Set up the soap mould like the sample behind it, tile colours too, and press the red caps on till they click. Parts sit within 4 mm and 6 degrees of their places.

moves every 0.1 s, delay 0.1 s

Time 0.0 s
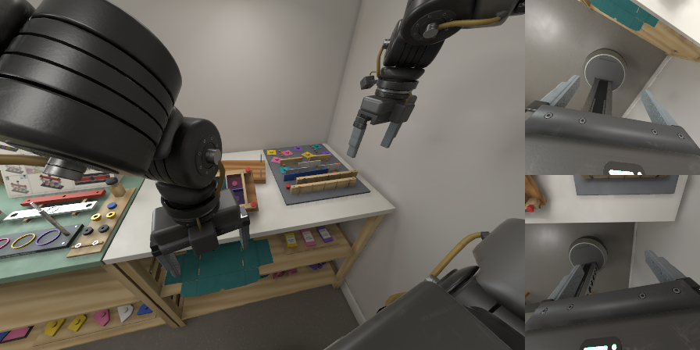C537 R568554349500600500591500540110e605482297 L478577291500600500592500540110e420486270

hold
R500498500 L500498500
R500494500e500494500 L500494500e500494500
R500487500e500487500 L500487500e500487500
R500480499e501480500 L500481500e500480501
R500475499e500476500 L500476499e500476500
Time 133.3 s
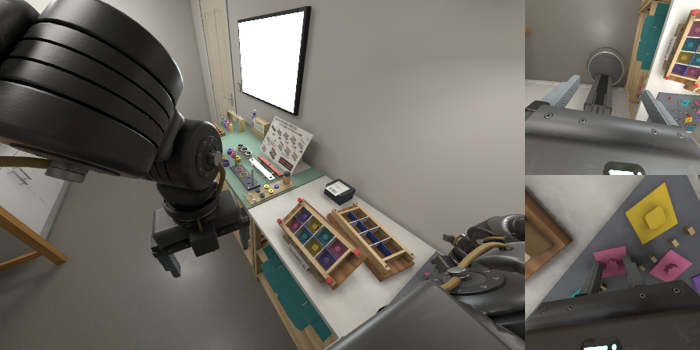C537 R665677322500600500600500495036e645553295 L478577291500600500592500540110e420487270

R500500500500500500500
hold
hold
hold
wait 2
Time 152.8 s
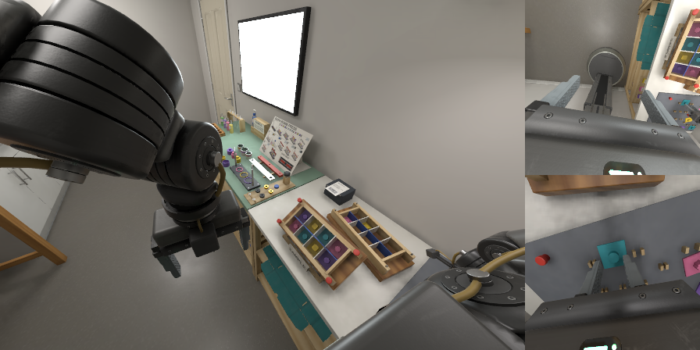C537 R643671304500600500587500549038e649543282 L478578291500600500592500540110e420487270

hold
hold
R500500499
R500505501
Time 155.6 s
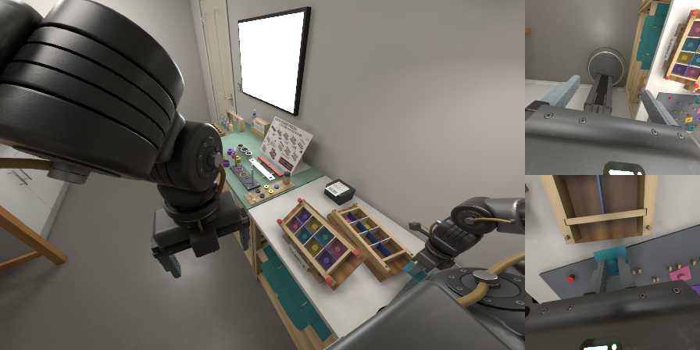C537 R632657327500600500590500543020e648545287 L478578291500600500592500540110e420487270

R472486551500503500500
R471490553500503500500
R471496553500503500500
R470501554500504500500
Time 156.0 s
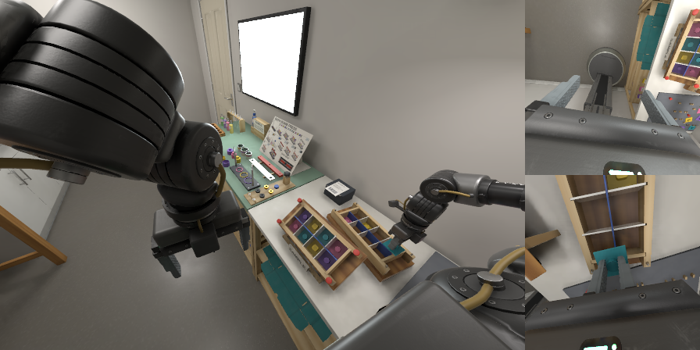C537 R621652347500600500592500539020e643555300 L478578291500600500592500540110e420487270

R471506552500503500500
R472509549500503499500
R478513539500503499500
R484516528e478516526
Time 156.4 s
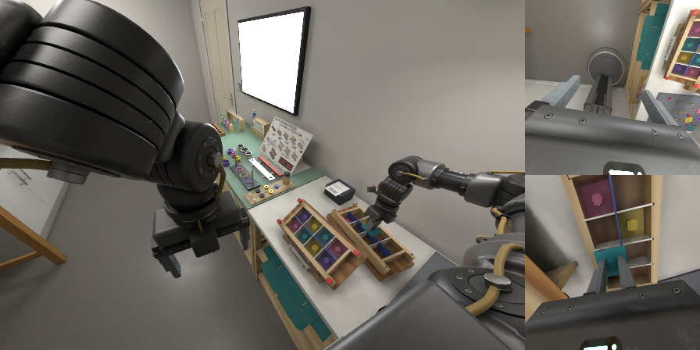C537 R610654366500600499594500535020e632566316 L478578291500600500592500540110e420487270

R492516515
R497512506
R500506500
hold
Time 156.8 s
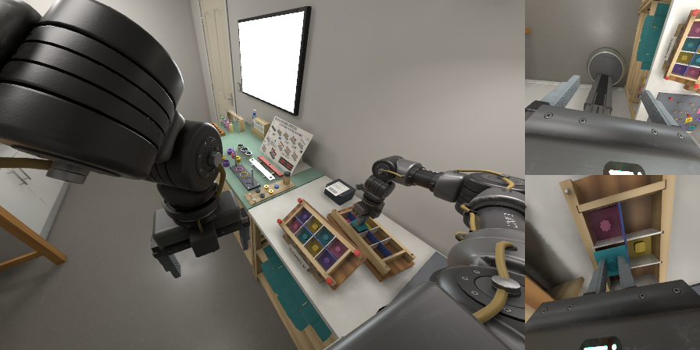C537 R607659372500600500594500534020e629569320 L478578291500600500592500540110e420487270

R500500499
hold
hold
R500501500
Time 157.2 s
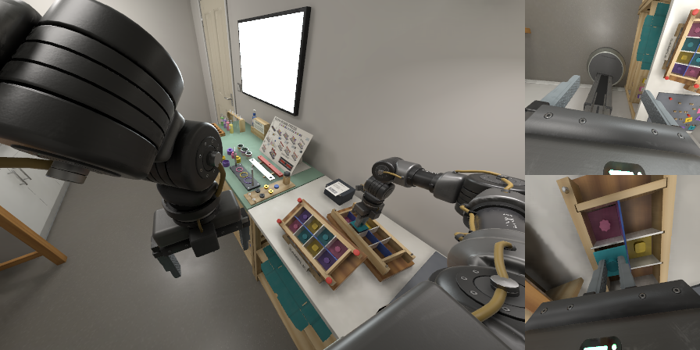C537 R608660371500600500594500534020e629569320 L478578291500600500592500540110e420487270

R500502500
R500504500
R499504500500501500500
R499505500
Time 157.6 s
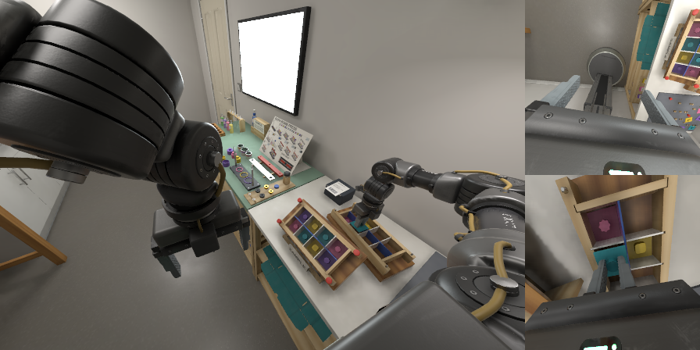C537 R608661372500600500594500534020e629570320 L478578291500600500592500540110e420487270

R499505500
R500506500
R500506500
R500506500
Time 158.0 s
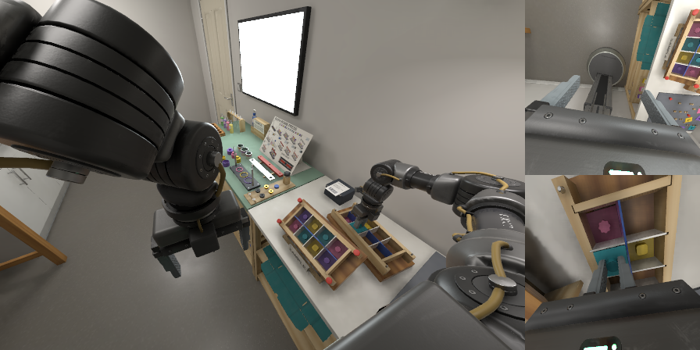C537 R607663372500600500594500533020e628571321 L478578291500600500592500540110e420487270

R500505500
R500505500
R499505499
R499506499
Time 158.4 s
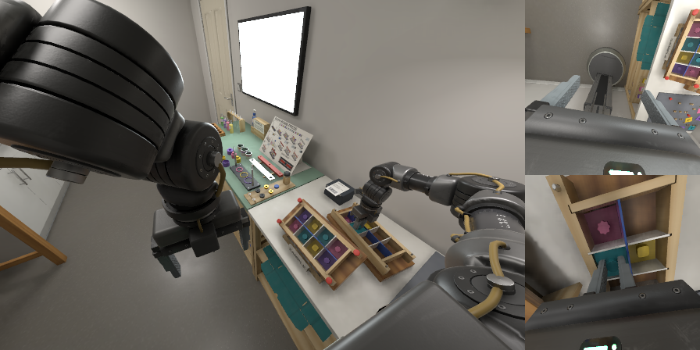C537 R607665372500600500594500533020e628572321 L478578291500600500592500540110e420487270

R500506499
R500506500
R500506500
R499506500
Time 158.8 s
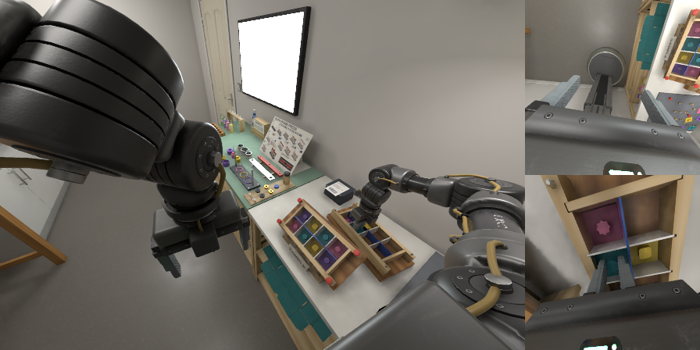C537 R607668372500600499594500533020e627573321 L478578291500600500592500540110e420487270

R500506500
R500505500
R500505500
R499506500
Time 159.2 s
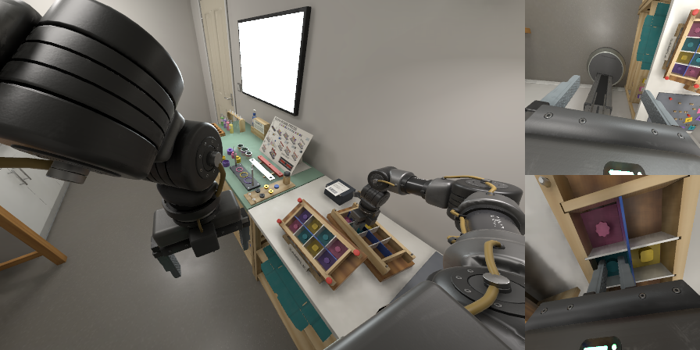C537 R607670372500600500594500533020e627574322 L478578291500600500592500540110e420487270

R500506500
R500506500
R500505500
R500504499
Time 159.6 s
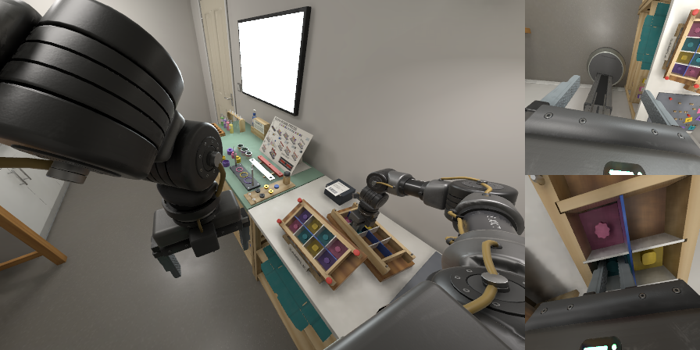C537 R607672372500600500594500533020e626575322 L478578291500600500592500540110e420487270

R500500500
hold
R500500500
hold
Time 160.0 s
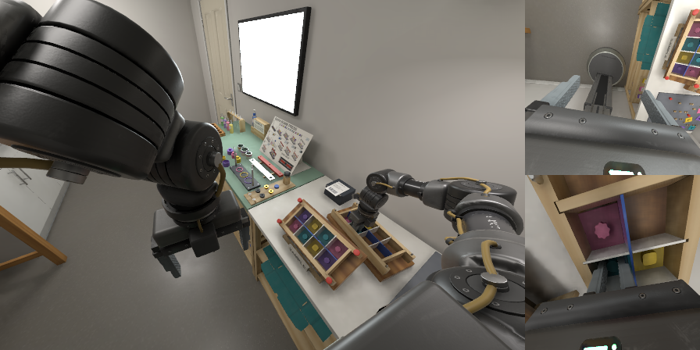C537 R607672372500600500594500533020e626575322 L478578291500600500592500540110e420487270

hold
hold
R500500499500500500510
R500500500500500500504
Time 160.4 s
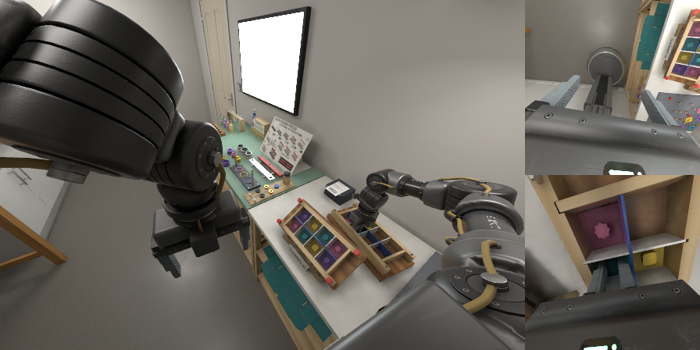C537 R607672372500600500594500533020e626575322 L478578291500600500592500540110e420487270

R500497500
R500491500
R498481499
R499472500
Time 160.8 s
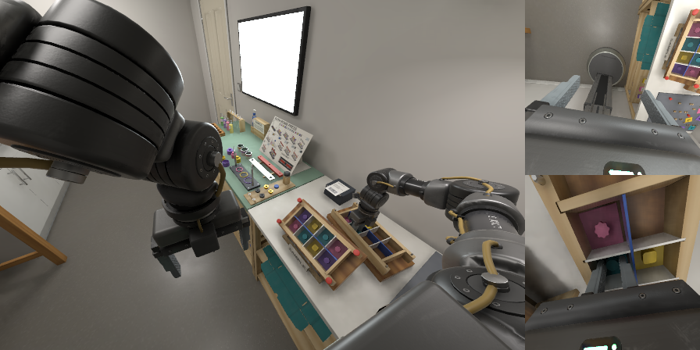C537 R607669371500600500594500533024e627573321 L478578291500600500592500540110e420487270

R503467497500499500500
R515467489500497500500
R529471480500495500500
R540478472500493500500
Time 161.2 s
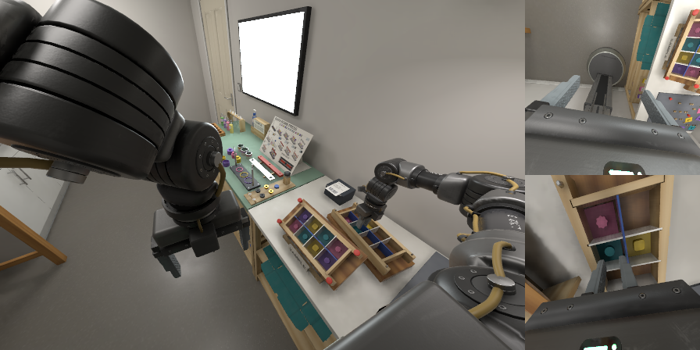C537 R614656367501600500593500537024e633566316 L478578291500600500592500540110e421487270

R546485467500493500514
R548490465500493500500
R547492465500493501500
R548495465500492500500
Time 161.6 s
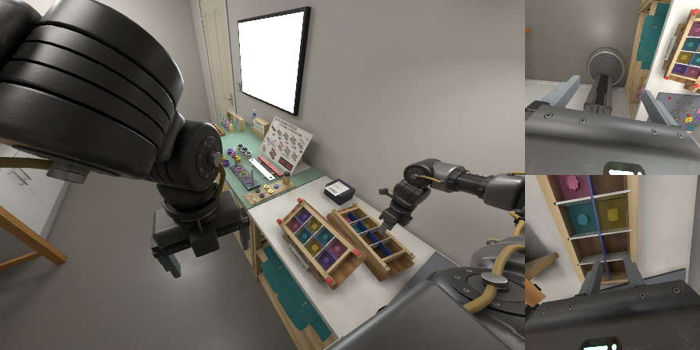C537 R632652354500600500589500546038e642556302 L478578291500600500592500540110e420487270

R548497466500493500500
R549501465500493500500
R549503465500493500500e509483474
R549506465500493500500
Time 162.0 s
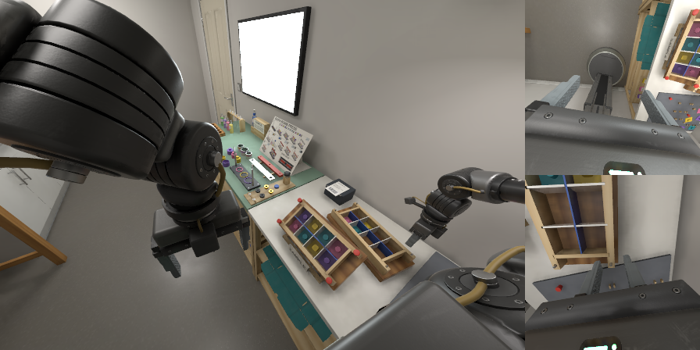C537 R649652342500600500585500553038e647548291 L478578291500600500592500540110e420487270

R547509466500493500500
R547512466500493500500
R547515467500493500500
R547517467500493500500
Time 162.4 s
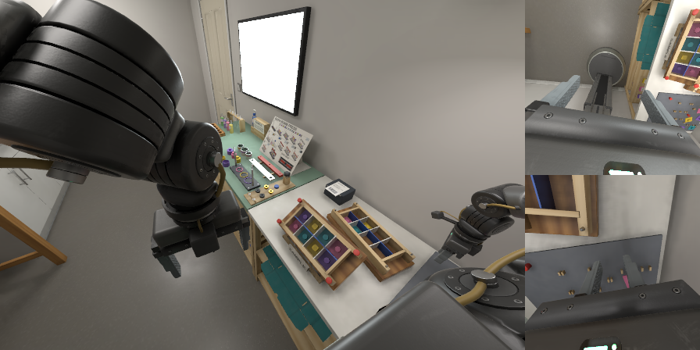C537 R669658328500600500578500562038e648545286 L478578291500600500592500540110e420487270

R546519467500493500500
R544521468500492499500
R540522471500493499500
R531523477500494499500
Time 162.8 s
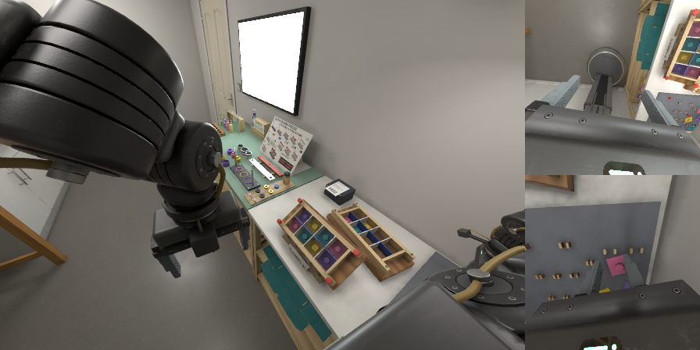C537 R684665317500600500573500569038e648549288 L478578291500600500592500540110e420487270

R522521485500496500500
R510516493
R503511498
hold
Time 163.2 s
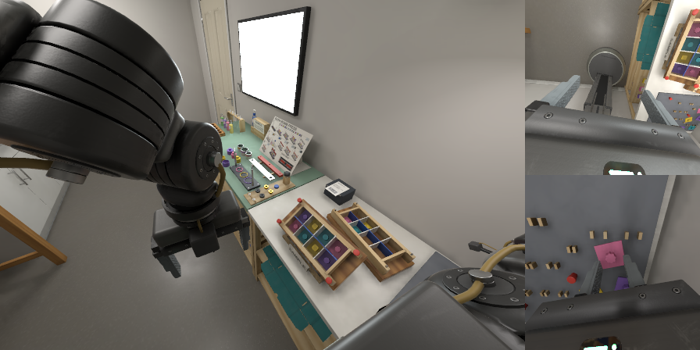C537 R689672313499600500570501571038e647556292 L478578291500600500592500540110e420487270

hold
hold
hold
R499505499
R497510499
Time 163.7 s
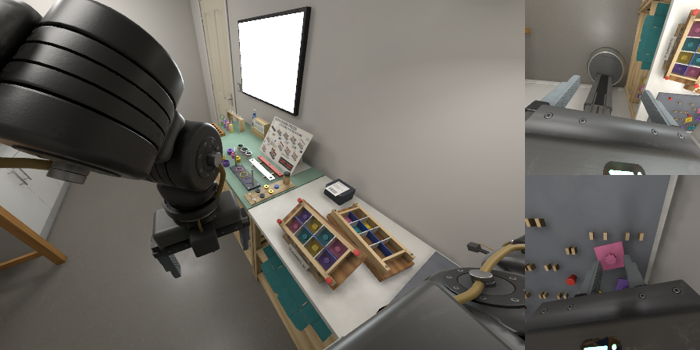C537 R689672313500600500570500571038e647556292 L478578291500600500592500540110e420487270

R497514499
R498514500
R500509499
hold
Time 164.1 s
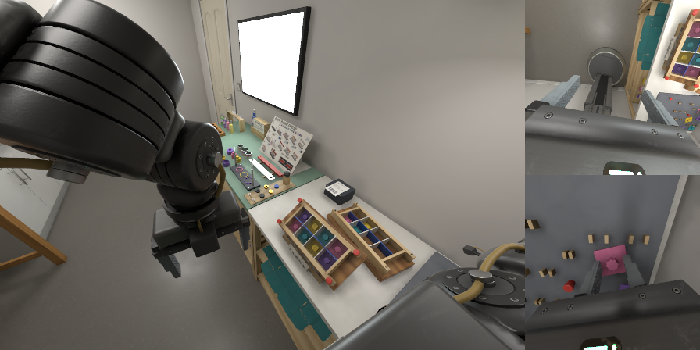C537 R689677313500600500570500571038e645560295 L478578291500600500592500540110e420487270

R500500499
R500500500500500500462
hold
hold
hold
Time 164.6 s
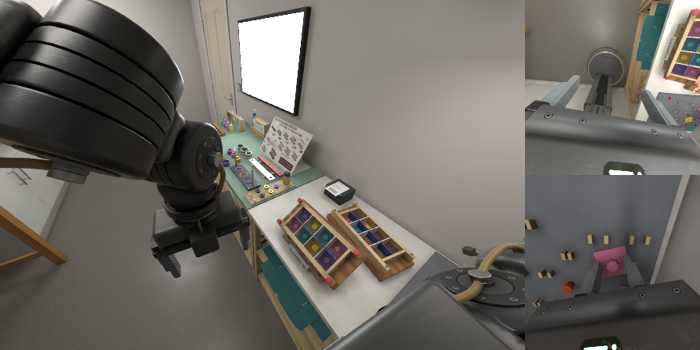C537 R689677313500600500570500571026e645560295 L478578291500600500592500540110e420487270

hold
hold
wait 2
R499491499
R498481500500501500500
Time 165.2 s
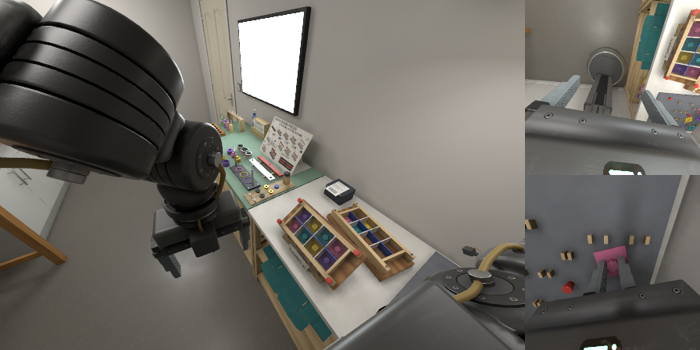C537 R688677313500600500570500571020e645560295 L478578291500600500592500540110e420487270

R489469507500504500500e507469483 Le499500500
R476465514500507500500e505466483
R464466522500509500500e503468486
R456472527500510500500
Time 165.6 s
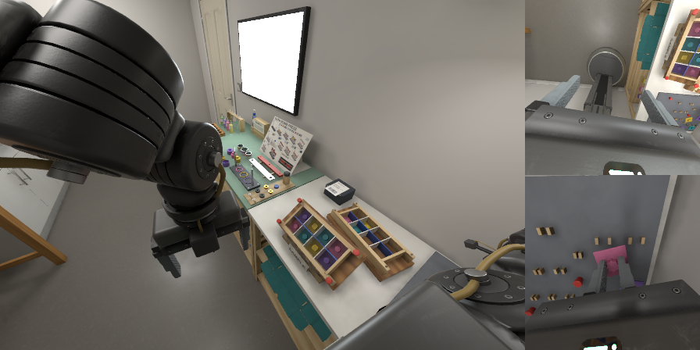C537 R681665317500600500576500565020e648547288 L478578291500600500592500540110e420487270

R452478531500510501500
R451482532500511501500
R451485531500511501500
R450487531500511500500
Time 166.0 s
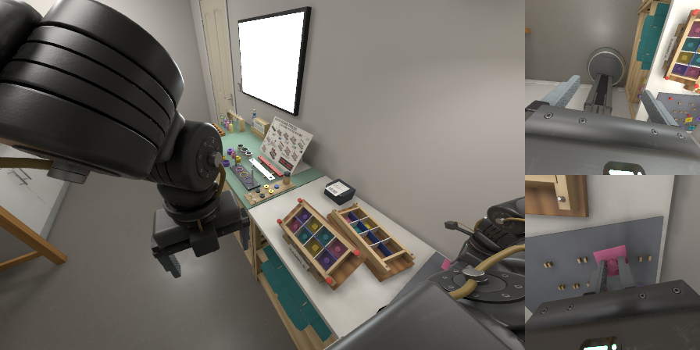C537 R663657329500600500584500554020e648543287 L478578291500600500592500540110e420487270

R449490531500510500500
R448493532500510500500
R449497532500510500500
R452501531500510500500
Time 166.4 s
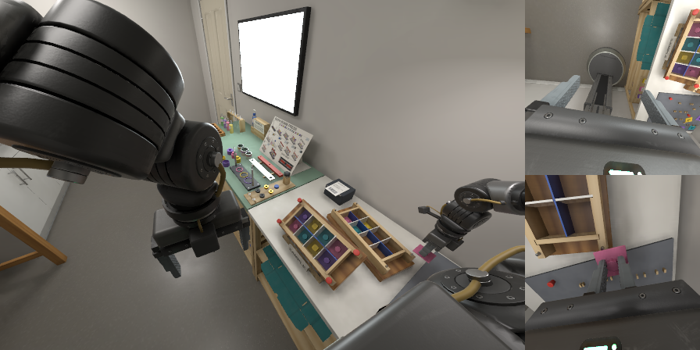C537 R646654340500600500590500544020e646547292 L478578291500600500592500540110e421487270

R461507525500509501500
R472512517500507501500
R485514509
R494512503500501500500
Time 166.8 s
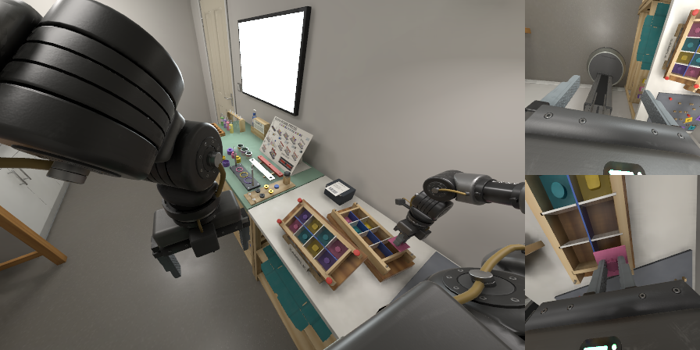C537 R632657348500600500594500534020e644554299 L478578291500600500592500540110e420487270

hold
R500502499
hold
hold
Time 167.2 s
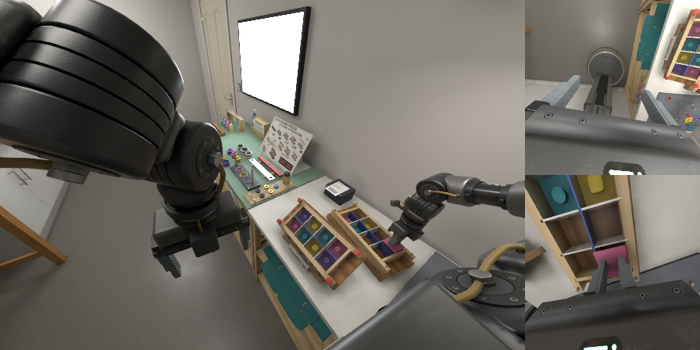C537 R632660349500600500594500533020e643555300 L478578291500600500592500540110e420487270

R500500500
hold
R500502500
R500503500
R500504500500501500500
R500504501
